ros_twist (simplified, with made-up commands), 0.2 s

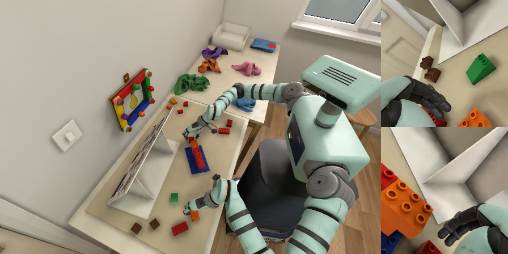R 566 -96 46, 0 0 -100, 97 25 0, 41, tips 13 13 104, 18 66 105, 4 66 105. L 505 283 60, 0 0 -100, -92 -39 0, 42, tips 13 -12 104, 18 -66 105, 3 -66 105. Base. Camera 539 528 868, 4 -65 -76, -99 -14 6

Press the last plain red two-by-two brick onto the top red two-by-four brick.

right_twist: {linear: {x: 0.001, y: 0.001, z: -0.060}, angular: {x: 0.00, y: 0.00, z: 0.00}}
right_gripper: {position: 0.042}
right_thumb: {thumb_x: 0.000, thumb_y: 0.000, thumb_z: 0.000}
right_index: {index_x: 0.000, index_y: 0.000, index_z: 0.000}
right_middle: {middle_x: 0.000, middle_y: 0.000, middle_z: 0.000}
left_twist: {linear: {x: 0.000, y: 0.000, z: 0.000}, angular: {x: 0.00, y: 0.00, z: 0.00}}
left_gripper: {position: 0.041}
left_thumb: {thumb_x: 0.000, thumb_y: 0.000, thumb_z: 0.000}
left_index: {index_x: 0.000, index_y: 0.000, index_z: 0.000}
left_middle: {middle_x: 0.000, middle_y: 0.000, middle_z: 0.000}
cmd_vel: {linear: {x: 0.000, y: 0.000}, angular: {z: 0.00}}
